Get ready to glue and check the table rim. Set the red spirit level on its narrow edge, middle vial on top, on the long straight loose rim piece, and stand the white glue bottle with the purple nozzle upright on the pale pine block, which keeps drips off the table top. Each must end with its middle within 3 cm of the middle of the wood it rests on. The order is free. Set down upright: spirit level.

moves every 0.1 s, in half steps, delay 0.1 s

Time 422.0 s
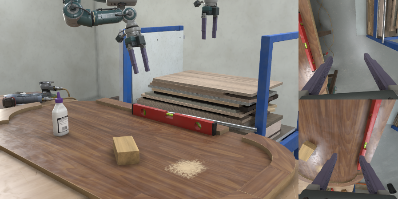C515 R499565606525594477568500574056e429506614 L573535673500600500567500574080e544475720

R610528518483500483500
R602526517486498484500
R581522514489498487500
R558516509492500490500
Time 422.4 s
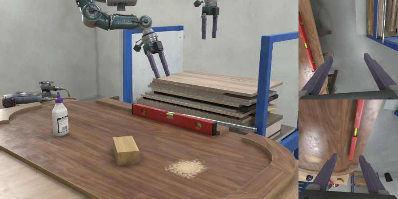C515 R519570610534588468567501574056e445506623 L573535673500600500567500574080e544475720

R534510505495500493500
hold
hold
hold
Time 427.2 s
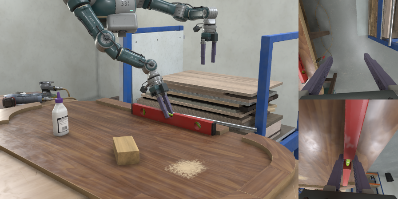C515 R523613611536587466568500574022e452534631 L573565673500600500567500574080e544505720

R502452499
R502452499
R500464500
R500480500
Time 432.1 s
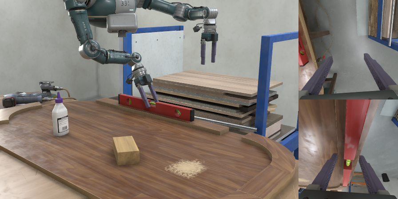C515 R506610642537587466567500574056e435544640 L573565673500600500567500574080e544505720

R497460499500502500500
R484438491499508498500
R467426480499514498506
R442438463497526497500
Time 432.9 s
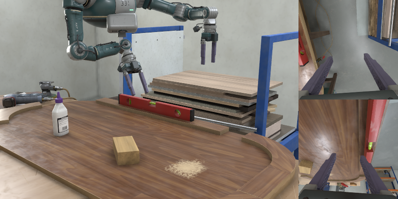C515 R486593631529584454585499552062e419545635 L573565673500600500567500574080e544505720

R405478440490542497500e437492490
R405478440490542497500e439490490
R405478442491542499500e443486488
R405478442491540499500
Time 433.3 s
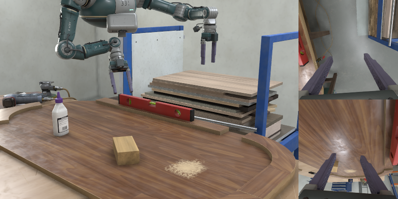C515 R468588619516581443597499526062e407543633 L573565673500600500567500574080e544505720

R405476442491540499500e442482499
R404478445492540501500e440484521
R405478447492540501500e442484540
R405478447492540501500e445482549
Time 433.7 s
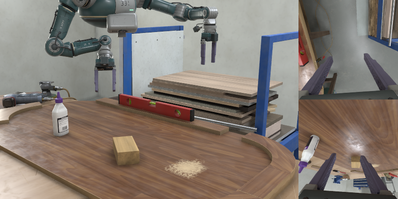C515 R449584608500578437600499499062e394539635 L573565673500600500567500574080e544505720

R405476447490540501500e454480544
R403476447491540503500e462480541
R405478447491540503500e468480524
R409480452492538503500
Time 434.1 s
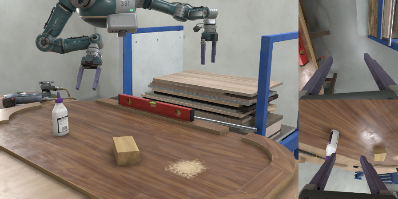C515 R430579598482574435596500473062e386535642 L573565673500600500567500574080e544505720

R419480457492534503500
R437486467495526504500
R460490478497518503500
R480496490498510501500
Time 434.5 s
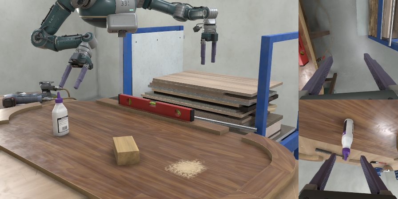C515 R417576591469571437589500455062e382532642 L573565673500600500567500574080e544505720

R492498496
hold
hold
R497512491
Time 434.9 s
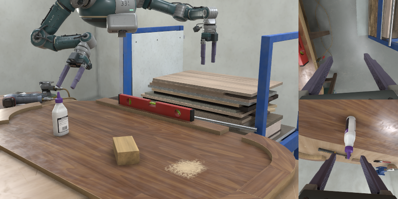C515 R416576590468571437589499454062e382532642 L573565673500600500567500574080e544505720

R490524478501500502500
R484538466
R481544458499498503485e495494480
R482542462
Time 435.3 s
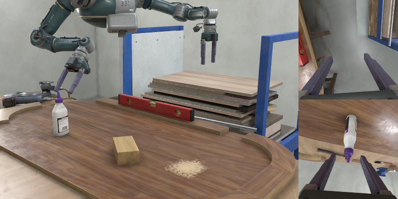C515 R414582584467571437589501454062e382531640 L573565673500600500567500574080e544505720

R484534467500500500474
R488526477
R490518484
R495510491
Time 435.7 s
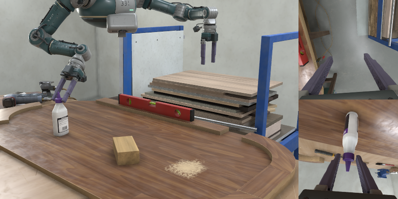C515 R411588579467570437589501454036e382531638 L573565673500600500567500574080e544505720

hold
hold
R500500500500500500489
hold
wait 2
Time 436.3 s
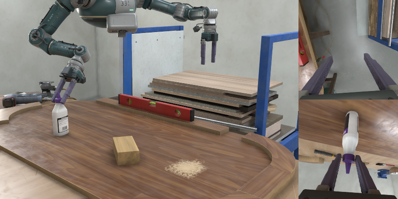C515 R411588579467570437589501454030e382531638 L573565673500600500567500574080e544505720

hold
hold
R501498502500500500494
R501490502
R500478500
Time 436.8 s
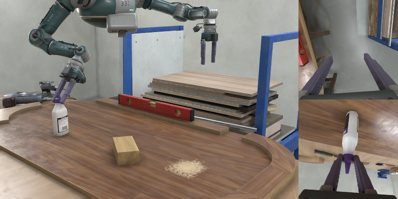C515 R411588579467571437589501454028e381531638 L573565673500600500567500574080e544505720

R499460498
R500448500
R502440499e487486488
R501438497
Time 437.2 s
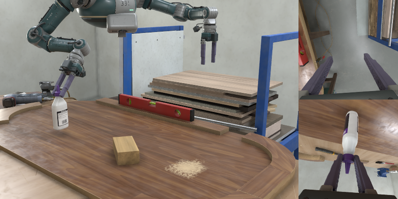C515 R411579579467571438589501454028e379529637 L573565673500600500567500574080e544505720

R499450498
R500466500
R500482500
hold
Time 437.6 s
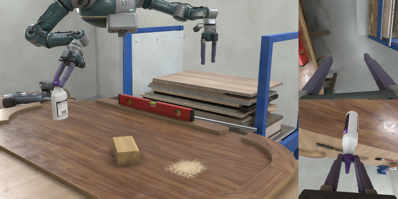C515 R411571579467571437589501454028e378528635 L573565673500600500567500574080e544505720

hold
hold
R514498486500496500500
R534498471500492500500
R559498451499486498500
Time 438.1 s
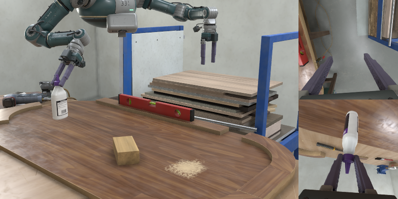C515 R412571577468571437589501455028e380529633 L573565673500600500567500574080e544505720

R576496439499482498500e550522444
R589496428500480500500e560520436
R595496422498478501500e567516438
R598496423499478498500e570512446
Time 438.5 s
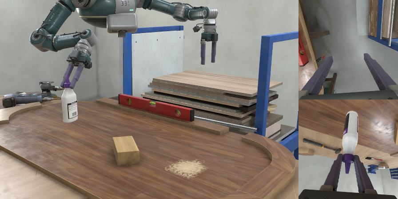C515 R428571565475571434594501466028e392533622 L573565673500600500567500574080e544505720

R596496423499478498500e569506450
R598496423499478498500e572502451
R598496423499476498500
R598496423499476498500
